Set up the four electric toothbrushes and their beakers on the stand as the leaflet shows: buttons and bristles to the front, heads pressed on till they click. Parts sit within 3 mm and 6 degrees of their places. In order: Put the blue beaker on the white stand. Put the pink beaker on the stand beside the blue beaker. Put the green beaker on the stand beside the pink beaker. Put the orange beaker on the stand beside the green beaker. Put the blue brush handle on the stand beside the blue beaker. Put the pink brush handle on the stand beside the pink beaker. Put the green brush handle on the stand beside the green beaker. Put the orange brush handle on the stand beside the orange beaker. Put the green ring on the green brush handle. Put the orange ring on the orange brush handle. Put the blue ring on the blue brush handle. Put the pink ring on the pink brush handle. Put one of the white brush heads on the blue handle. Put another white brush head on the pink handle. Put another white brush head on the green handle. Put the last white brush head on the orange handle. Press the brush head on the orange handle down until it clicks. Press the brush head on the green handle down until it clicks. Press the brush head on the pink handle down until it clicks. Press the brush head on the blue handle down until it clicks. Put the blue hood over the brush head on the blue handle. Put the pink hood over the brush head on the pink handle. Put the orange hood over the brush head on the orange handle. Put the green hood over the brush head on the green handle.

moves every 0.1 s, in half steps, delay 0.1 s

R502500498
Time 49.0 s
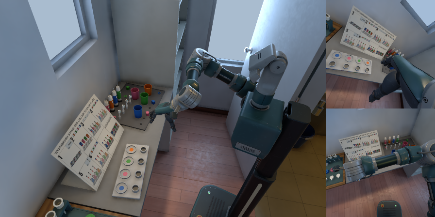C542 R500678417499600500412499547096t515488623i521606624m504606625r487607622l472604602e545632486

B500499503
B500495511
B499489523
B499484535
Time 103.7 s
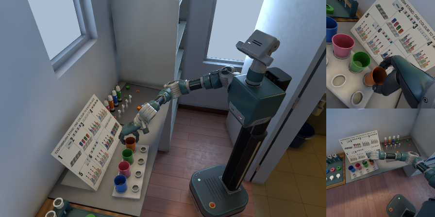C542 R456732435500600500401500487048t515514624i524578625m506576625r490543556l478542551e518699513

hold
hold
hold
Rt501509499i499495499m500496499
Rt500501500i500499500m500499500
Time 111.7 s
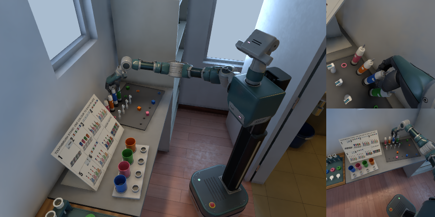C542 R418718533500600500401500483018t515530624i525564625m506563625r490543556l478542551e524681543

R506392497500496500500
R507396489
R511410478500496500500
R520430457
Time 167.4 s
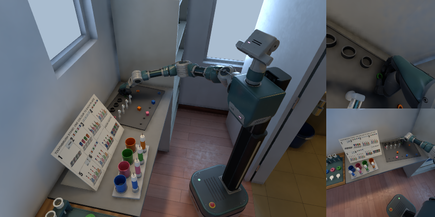C542 R431753560500600501408500539012t517528607i517566608m506543574r490540566l479539560e536687556

Rt500501500i501495500
Rt500502500i500495500
Rt500500499i500499499
Rt500502498i500497498m500500498r500500498l500500498
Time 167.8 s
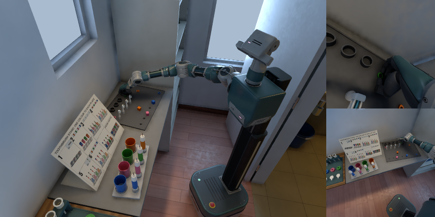C542 R431753560500600501408499539008t517529607i518561608m506543574r490540566l479539560e536687556

Rt501503498i501497498m500500497r500500497l501500497
Rt501504499i501495499m500500497r500500497
Rm500500497r500500497l501501497
Rm500500497r500500497
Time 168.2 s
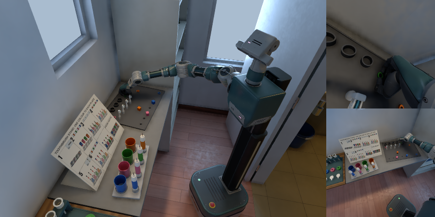C542 R431753560500600501408500539007t518530606i518561607m506543571r490540564l479539557e536687556

Rt500503498m500500497r500500497l500500498
Rm500500497r500500497l500500498
hold
Ri501495498m500500497r500501497l500501498
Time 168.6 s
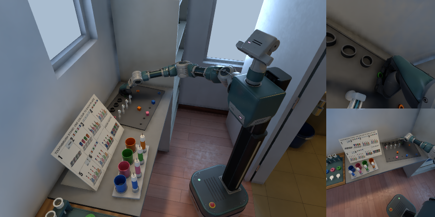C542 R431753560500600501408500539006t518531607i518561608m506544567r490540559l479540554e536687556

R504496497
R504482497m500500497l500501498
R504460497m500501498r500501499
R505434491500496500500
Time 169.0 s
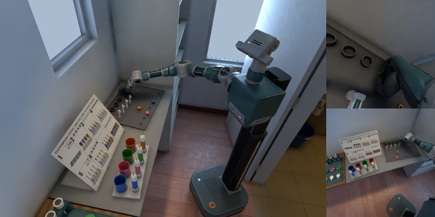C542 R431751560500600501408500539006t518531607i519561608m506544564r490541557l478541552e537687556

R509420479500494500500
R516418455498492500500r499501499
R521424433498492500500
R525436414500492500500
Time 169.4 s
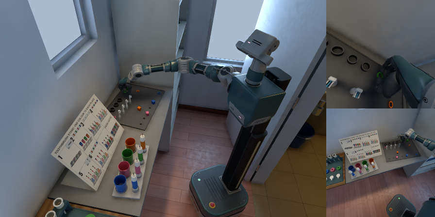C542 R433736554500600500406500535007t518531607i519561608m506544563r490542556l478541551e539681560

R527448404500490500500
R531460397500490498500
R530468395500490498500
R530474391500488498500e486500488
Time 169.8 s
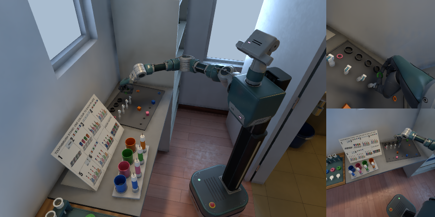C542 R439726535500600500404500529007t518531607i519561608m506544563r490542556l478541551e540679562

R532478391500488500500e482500484
R532478391500488500500
R532482391500488500500
R530480391500488498500
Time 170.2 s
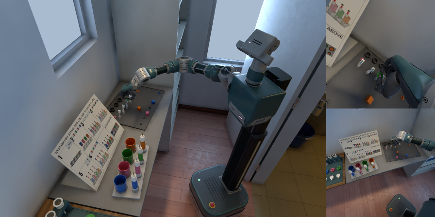C542 R445722513499600500402499521007t518531607i519561608m506544563r490542556l478541551e537680559

R532482391500488498500
R532482391500488500500
R532482391498488500500e466510458
R530482391498488500500e463508452
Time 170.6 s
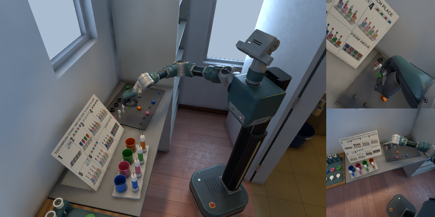C542 R451718491499600500401499513007t518531607i519561608m506544563r490542556l478541551e531683552

R530482391500488500500e463510446
R530482391500488500500e462510439
R532482391500488498500e463508436
R532482391500490498500e462504430
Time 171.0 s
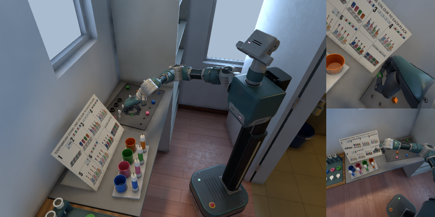C542 R456715469500600500400500505007t518531607i519561608m506544563r490542556l478541551e523685541

R532482391500490500500
R530482391500488500500
R530482393500488500500
R530480393500490500500
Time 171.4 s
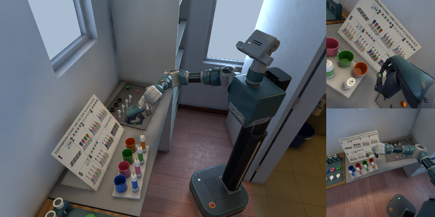C542 R463711446500600500400500497007t518531607i519561608m506544563r490542556l478541551e516686526

R530482395500492500500
R529484403500492500500
R525486414498492500500e487488431
R521492429t499502499i500494497
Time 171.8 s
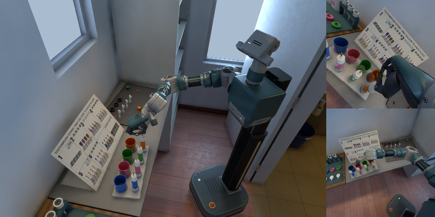C542 R468708426501600500400501491007t518531607i519561608m506544563r490542556l478541551e511685508

R517496443500496502500
R515504460
R510506472500498500500
R506508487
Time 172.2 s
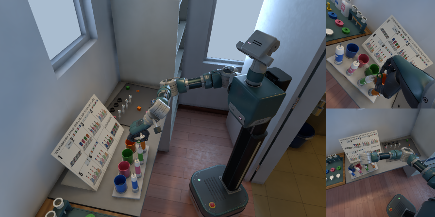C542 R471708415500600500401500488007t518531607i518561608m506544563r490542556l478541551e510684498

R503506494
hold
hold
hold
R504508499
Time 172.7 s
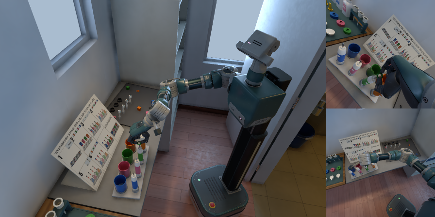C542 R471709414500600500401500488007t518531607i518561608m506544563r490542556l478541551e510685497

R504516501500498502500
R504524501
R502526500
R502526498
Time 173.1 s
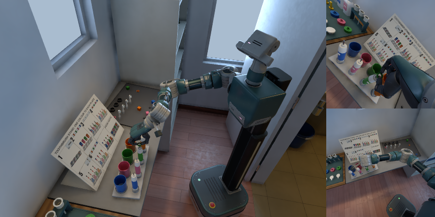C542 R472712414500600500401500487007t518531607i518561608m506544563r490542556l478541551e511686498

R502522500
R504518499
R504512499
R502508498
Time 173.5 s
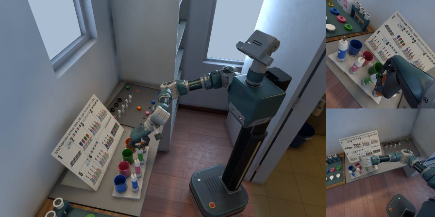C542 R472717414500600500401500487007t518531607i518561608m506544563r490542556l478541551e512689498

R502506498
hold
hold
hold
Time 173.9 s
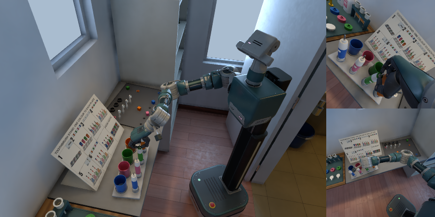C542 R472718414500600499401499487007t518531607i518561608m506544563r490542556l478541551e512689498

R502502500i501496498
Rt500501499i500498499
Rt500499500i500501500
Rt500498500i500501500
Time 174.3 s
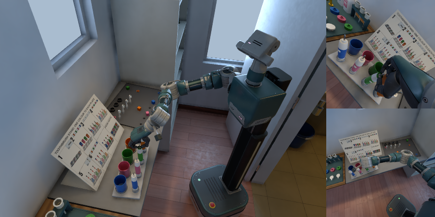C542 R472718414500600499401500487007t518531607i518561608m506544563r490542556l478541551e512689498

Rt500497501i500502500
Rt500497501i500503500
Rt500496500i500504500
hold
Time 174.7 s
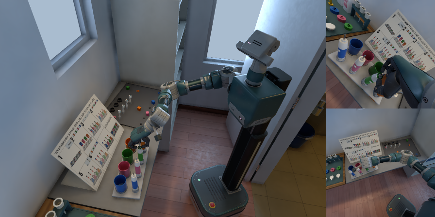C542 R471718414500600500401500487012t518527607i518564608m506544563r490542556l478541551e512690498

Rt499500499i499502499m500499505r500500503l500500503
Rm500500506r500499504l500499503
R504496499t499499500i499503500m500500506r500500505l501498506
R504480499t500497500i500503500m500500506r500499505
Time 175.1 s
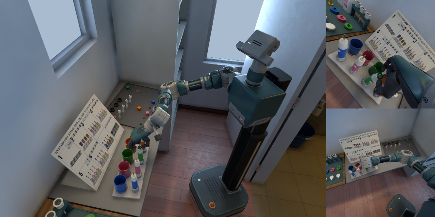C542 R472718414500600500401500487014t517526606i517567607m506544568r490542559l478541554e512690498

R502460502500502500500t500498500r500500503l500500503
R500446514500504500500i500501500m500500503r500500502l500500502e493474507
R499444534500508500500r500500502e493470521
R496456563500510500500m500500501e498482547
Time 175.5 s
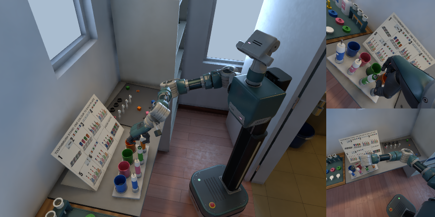C542 R471710416500600499401500489018t517524607i517570608m506544573r490542564l478540558e511687498

R495474585500512500500l501500501e503490566
R493496602500514500500r500499501
R490506608500516500500
R490516610502516500500
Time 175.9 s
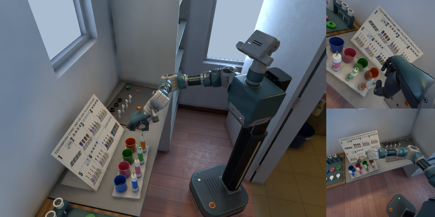C542 R469706438499600499400499500018t517524607i517570608m506544574r490541566l479539559e513685516

R492522610502516500500
R492524610500518500500
R490524610500518500500e540500587
R490524610502518500500e541492583
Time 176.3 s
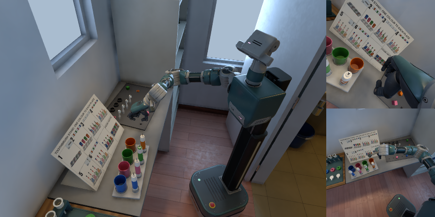C542 R467711458499600499401499511018t517524607i517570608m506544574r490540566l479539559e518686529

R490524608502518500500
R492524608500520500500
R492524610500520500500
R492524610500520500500
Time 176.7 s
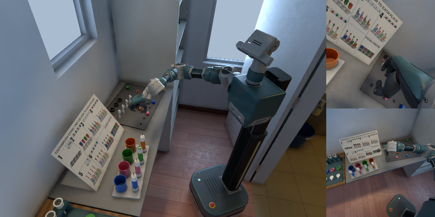C542 R464716480499600499403500524018t517524607i517570608m506544574r490540566l479539559e527685546

R490524610500520500500
R490524608500520500500
R490522610502520500500
R490522610502520500500e544470545
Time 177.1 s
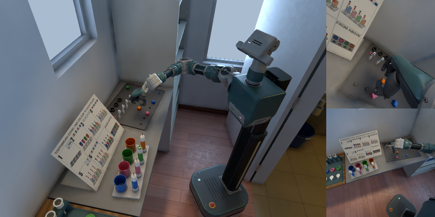C542 R461721503500600499407500537018t517524607i517570608m506544574r490540566l479539559e537682558

R490522610500520500500
R490524610500520500500
R490524610500518500500
R490524608500518500500
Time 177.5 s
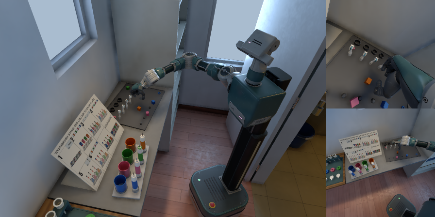C542 R459727526500600499413501550018t517524607i517570608m506544574r490540566l479539559e546676567

R490522608500518502500
R490522610502518502500
R490522610502518500500
R490524608500516500500
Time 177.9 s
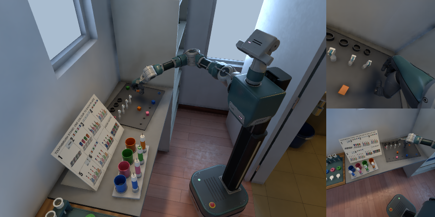C542 R456732549500600500420500560018t517524607i517570608m506544574r490540566l479539559e551672571

R491524602500514502500
R492526594500514502500
R494530579500512502500
R496534559500508500500
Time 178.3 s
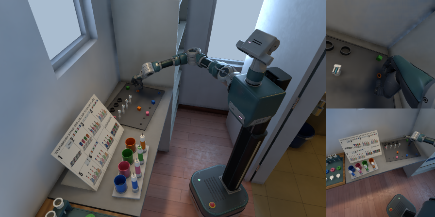C542 R454737570500600499427501568018t517524607i517570608m506544574r490540566l479539559e553671572

R498534543502506500500
R499528524502506502500
R501522510
R504512501
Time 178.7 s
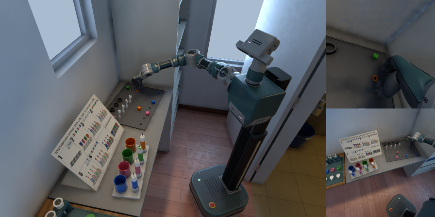C542 R453744578500600499430500571018t517524607i517570608m506544574r490540566l479539559e552674571

R504506499
hold
hold
hold
R502506498
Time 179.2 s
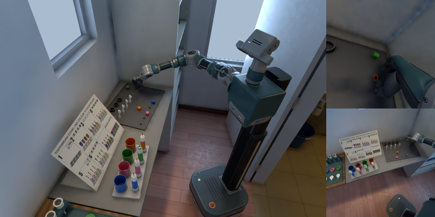C542 R453746578500600500430500571018t517524607i517570608m506544574r490540566l479539559e552675571

R503514496500502498500
R504522497
R502524498t500503500i500497500
R502524498t501505500i501495500
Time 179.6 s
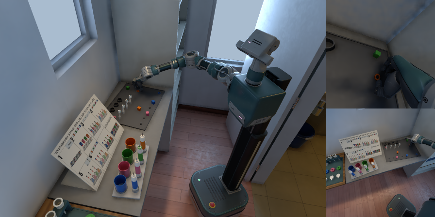C542 R453750578501600499430501572017t517525607i517569608m506544574r490540566l479539559e551677570

R504520499
R504512499i500495500
Rt500502500i500495500
Rt500502500i501495500
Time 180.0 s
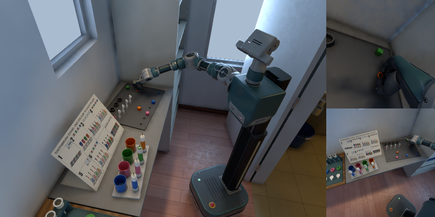C542 R453753578501600500430501572009t518529607i518563608m506544574r490540566l479539559e550678569

Rt499500500i500499500
Rt500500499i500499499m500500499
Rt500503498i500497498m500500497r500500497l500500497
hold
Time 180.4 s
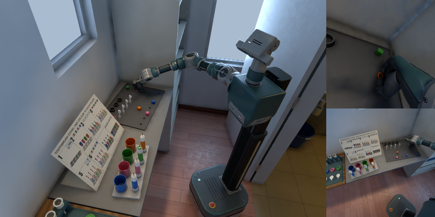C542 R453753578501600500430501572009t517529606i518562607m506544573r490540566l479539559e550678569

Rt501504499i501495499m500500497r500500497l501500497
Rm500500497r500500497l501501498
Rm500500497l501501498
Rt500504498i501495498m500500497r500500497l500500498
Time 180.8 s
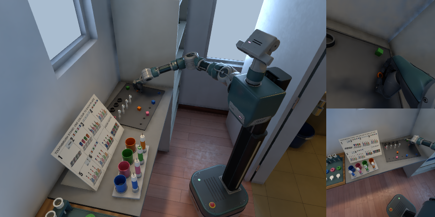C542 R453753578501600500430501572007t518531606i518561608m506544569r490540561l479540555e550678569

Rm500500497l500500498
Rm500500497r500501497l500500498
hold
R502496498m500501497r500501498l500501498
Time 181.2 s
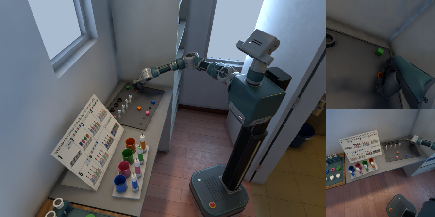C542 R453753578501600500430501572007t519531606i518561608m506544565r490541558l479540553e550678569

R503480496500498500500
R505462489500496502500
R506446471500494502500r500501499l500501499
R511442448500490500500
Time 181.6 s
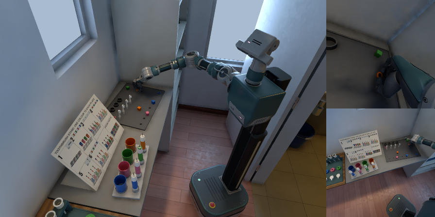C542 R453749577500600500429500570007t519531606i518561608m506545563r490541557l478541551e551676570

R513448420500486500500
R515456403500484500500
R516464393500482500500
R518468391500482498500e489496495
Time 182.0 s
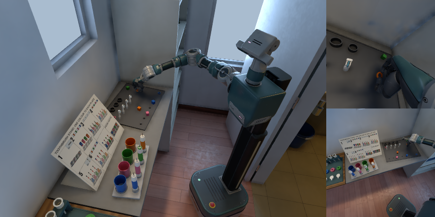C542 R455739560500600500423500563005t518532606i519560607m506545563r490542556l478542551e553673572

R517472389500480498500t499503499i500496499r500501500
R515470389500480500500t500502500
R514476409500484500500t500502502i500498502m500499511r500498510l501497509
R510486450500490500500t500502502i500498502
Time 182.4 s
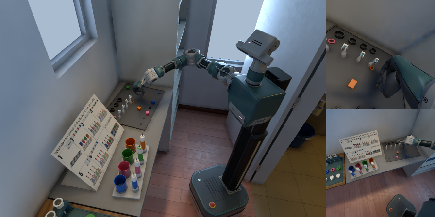C542 R458733538500600500415500552000t518536605i519554606m506545563r490543557l478542551e551673571

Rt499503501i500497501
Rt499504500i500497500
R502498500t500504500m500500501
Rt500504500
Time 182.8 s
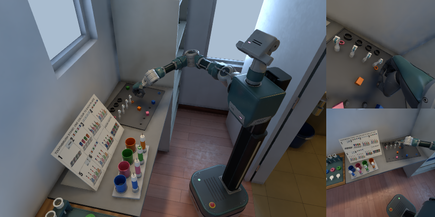C542 R459732535500600500413500550000t517539606i519552608m506544574r490540566l479539560e550674570

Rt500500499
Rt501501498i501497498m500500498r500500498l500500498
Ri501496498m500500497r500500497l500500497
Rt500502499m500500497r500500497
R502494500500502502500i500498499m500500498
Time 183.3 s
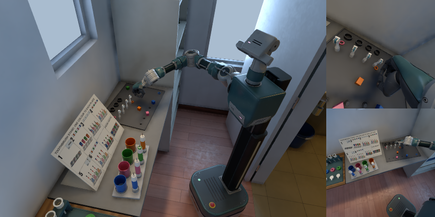C542 R459732535500600500413500550000t518540606i520551607m507543572r490540564l479539557e550674570

R498478502498504502500t500496502i499505500m499500500r499500500l501500500
R491468507495508505500t500490502i498514501m500500502r500500502l501500502
R476476519491512507500t499486500i498517500l500500502
R462498529487514510500t499489499i498513500m500500502r500500502l500500502
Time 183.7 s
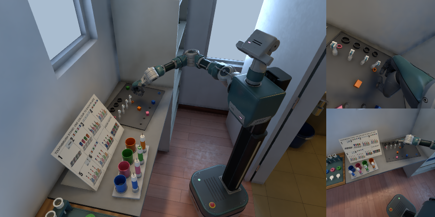C542 R457728536498600498415499553004t517533607i518560608m506543572r490540564l479539558e550673570

R452524535483518510500t500493500m500500502r500500502
R456544534483522512500t500497500
R469554526486520514500i500501500
R484556516488518514500
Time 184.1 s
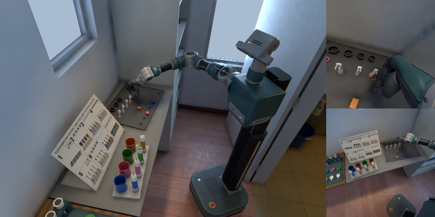C542 R447734542490599488423500564017t517524607i517570608m506543574r490540566l479539559e548676569

R493548509491514509500
R499538504493510507500
R502528500497506504500
R504520497499504504500
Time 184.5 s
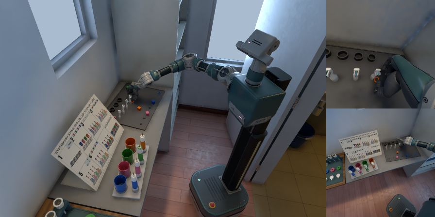C542 R445743544483597482429500570018t517524606i517570608m506543574r490540566l479539559e548679568

R502510498
R502504500
R502500500
hold
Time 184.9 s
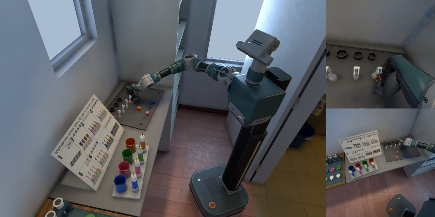C542 R445746544481597482430500571018t517524606i517570608m506543574r490540566l479539559e548680567

hold
R502506498498500500500
R502514498
R502524498
R504526497t500503500i500497500
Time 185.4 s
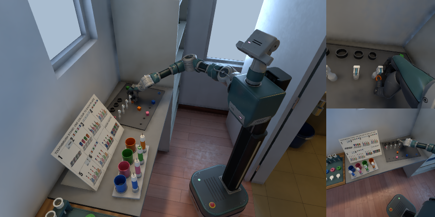C542 R445748544481596481430500571018t517524606i517570608m506543574r490540566l479539559e548681567

R504526497t501505500i501495500
R502520500i501495500
R502510500i500495500
Ri500495500
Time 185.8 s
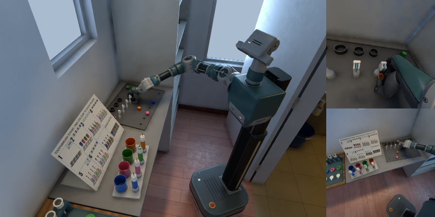C542 R445753544481596481430500571011t518528606i518565608m506543574r490540566l479539559e547683566

R504498497t500502500i501495500
Rt500503500i501495500
Rt500500499i500499499
Rt500502498i500497498m500500498r500500498l500500499
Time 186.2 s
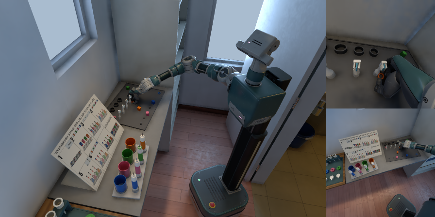C542 R445753544481596481430500571007t518530607i518561609m506543574r490540566l479539559e547683566

Rt500504498i500496497m500500497r500500497l501500497
Rm500500497r500500497
Rt500504499i501495498m500500497r500500497l501501497
Ri501494498m500500497r500500497
